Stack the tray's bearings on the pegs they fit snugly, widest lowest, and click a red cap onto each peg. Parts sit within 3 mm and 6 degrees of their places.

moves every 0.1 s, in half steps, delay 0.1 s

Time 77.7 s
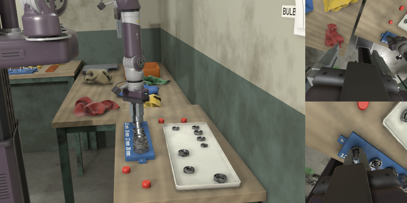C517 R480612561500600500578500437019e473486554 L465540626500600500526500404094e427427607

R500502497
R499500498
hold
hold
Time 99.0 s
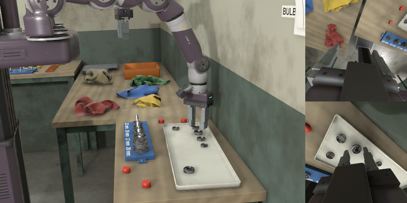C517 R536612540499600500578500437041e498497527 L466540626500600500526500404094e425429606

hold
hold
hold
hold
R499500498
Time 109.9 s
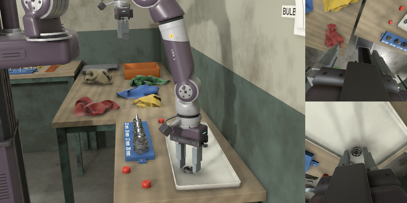C517 R520617469500600500578500437040e497494477 L466540626500600500526500404094e425429606

R497500500
hold
R498498501
R498498501500500500479
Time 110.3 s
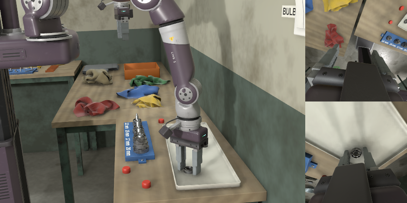C517 R520618469500600500578500437040e497495477 L466540626500600500526500404094e425429606

hold
hold
hold
R497494503
R491478511
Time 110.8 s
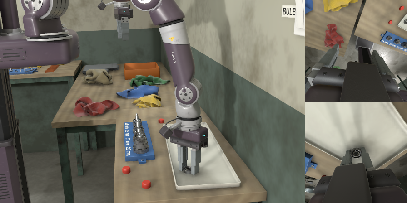C517 R520618469500600500578500437030e497495477 L466540626500600500526500404094e425429606

R484462524
R474460549
R462462569
R457466579
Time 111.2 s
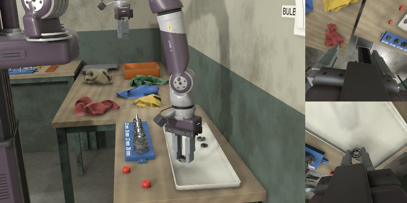C517 R516611476500600500578500437030e497488481 L466540625500600500526500404094e425429606

R457472582
R454474582
R454476582e484474567 Le500498500
R457478582e469478571 Le501498502
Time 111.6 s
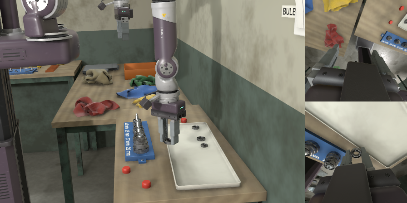C517 R507605494500600500578500437030e497479494 L466540626500600500526500404094e425429606

R455478583e459482572 Le501498502
R455480583
R455482583
R458486583
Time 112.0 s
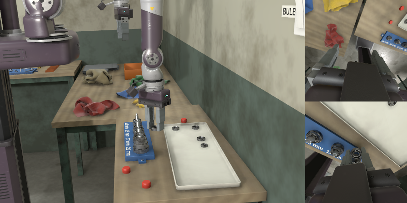C517 R496601513500600499578499437030e490474510 L466540626500600500526500404094e426428606

R459488585
R457492585
R458498583
R466506571
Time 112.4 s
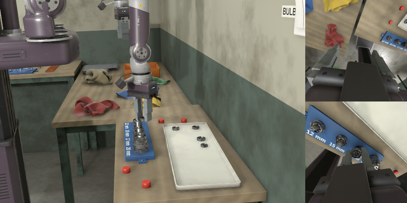C517 R487599531500600499578499437030e481472527 L466540626500600500526500404094e426428606

R474510556
R486508533
hold
hold
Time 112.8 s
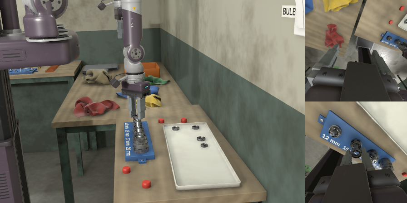C517 R482601541500600500578500437030e475474537 L466540626500600500526500404094e426428606

hold
hold
hold
hold
R497500497
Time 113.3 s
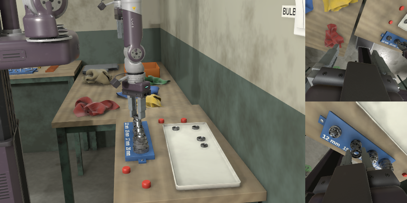C517 R482601541500600500578500437030e474474536 L466540626500600500526500404094e426428606

hold
hold
hold
R499508498
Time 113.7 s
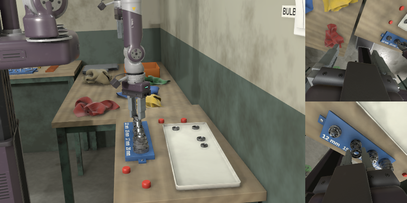C517 R482601541500600500578500437030e474475536 L466540626500600500526500404094e426428606

R499518498
R500520500
R500516500
R499512498
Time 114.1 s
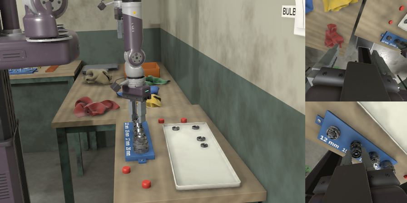C517 R482605541500600500578500437030e474478536 L466540626500600500526500404094e426428606

R497512497
hold
R497508497
R497508497500500500500
hold
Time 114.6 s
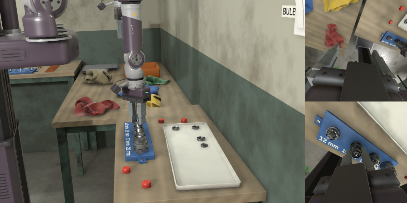C517 R482606541500600500578500437030e474479536 L466540626500600500526500404094e426428606

hold
R497508497500500500510
R497508497500500500506
R499502498
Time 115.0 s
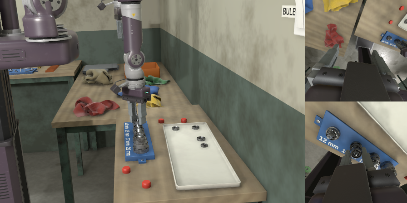C517 R482606541500600500578500437040e474480536 L466540626500600500526500404094e426429606

R500482500
R498470501
R497478500
hold
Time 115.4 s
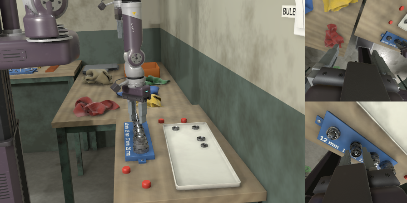C517 R482604541501600500578500437036e474477536 L466540626500600500526500404094e426428606

hold
hold
hold
R499498498500500500483
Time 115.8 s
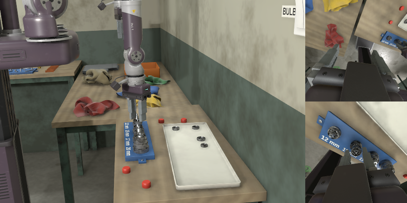C517 R482603541500600500578500437036e474477536 L466540626500600500526500404094e426428606

hold
hold
hold
R499502498
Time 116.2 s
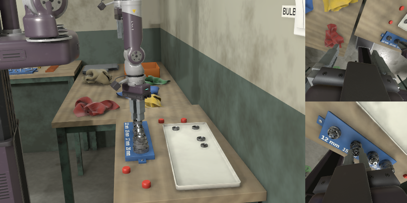C517 R482603541500600500578500437019e474477536 L466540626500600500526500404094e426428606

R499508498
R499516498
R496518498
R496526498
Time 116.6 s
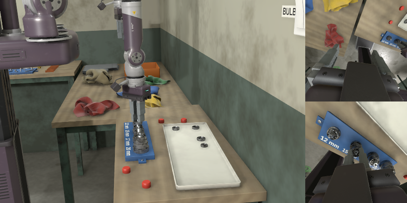C517 R482604541501600500578500437019e474478536 L466540626500600500526500404094e426428606

R497530497
R497530497
hold
R503498500
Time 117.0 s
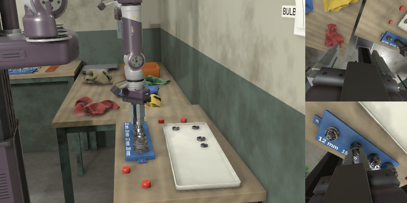C517 R482607541500600500578500437019e474481536 L466540626500600500526500404094e426429606

hold
hold
hold
hold
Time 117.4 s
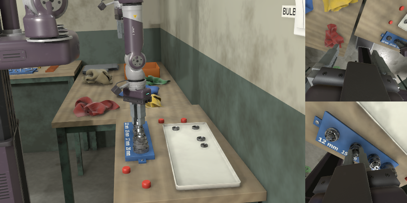C517 R483607541500600500578500437019e474481536 L466540626500600500526500404094e426429606

R506462495502500499519
R520430493
R545442485
R567468480e574468494 Le500502500
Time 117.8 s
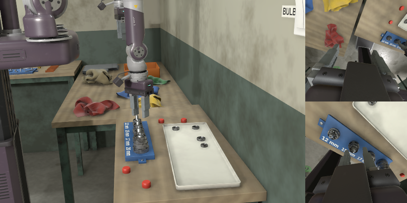C517 R486598540501600501578500437038e475473535 L466540626500600500526500404094e426428606

R571490479
R564508479
R560514478
R566518475499500498500
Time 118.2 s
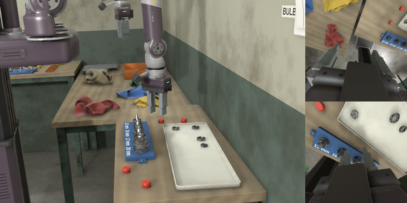C517 R502597536500600501578501437038e488470531 L466540626500600500526500404094e426429606

R576526475 L496498498
R581532475
R581534475
R580536476
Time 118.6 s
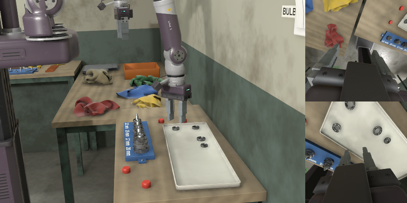C517 R519603531500600501578500437038e495479525 L466540626500600500526500404094e425429606

R575536477
R567530480
R552524484
R528512492e515522495 Le503504500
